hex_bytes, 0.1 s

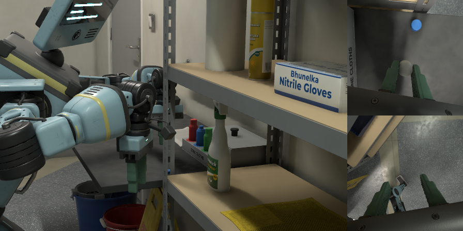R -82 441 1219, 1 100 0, -25 0 -97, 55. L -19 487 1757, 4 97 -23, -98 0 -19, 24. Base. Camera 576, 0 22 98, 100 -1 0

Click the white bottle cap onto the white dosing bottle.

80080080080080080080C84B760781800800800FDF800800800
